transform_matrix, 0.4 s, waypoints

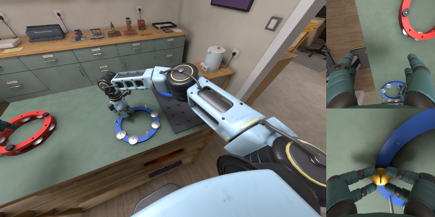R 557 -2 7, 0 0 -100, -84 -54 0, 15, tips 19 -16 109, 19 16 108, -19 16 108, -19 -15 108. L 437 343 199, 0 0 -100, 98 -21 0, 112, tips 19 66 131, 19 -66 131, -19 -66 131, -19 66 131. Base. Head -26 49. Camera 124 -33 496, 59 -29 -76, -44 -90 0
right matrix: 0.543 -0.840 -0.001 0.557 -0.840 -0.543 0.001 -0.002 -0.002 0.000 -1.000 0.007; gripper: 0.015; thumb: 0.019 -0.016 0.109; index: 0.019 0.016 0.108; middle: -0.019 0.016 0.108; ring: -0.019 -0.015 0.108
left matrix: 0.214 0.977 0.000 0.437 0.977 -0.214 0.000 0.343 0.000 0.000 -1.000 0.199; gripper: 0.112; thumb: 0.019 0.066 0.131; index: 0.019 -0.066 0.131; middle: -0.019 -0.066 0.131; ring: -0.019 0.066 0.131
base: 0.000 0.000 0.000
head: -0.460 0.856

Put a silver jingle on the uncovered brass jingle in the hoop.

right matrix: 0.539 -0.842 -0.001 0.556 -0.842 -0.539 0.001 -0.003 -0.001 0.000 -1.000 0.041; gripper: 0.035; thumb: 0.019 -0.026 0.111; index: 0.019 0.026 0.110; middle: -0.019 0.026 0.110; ring: -0.019 -0.026 0.110
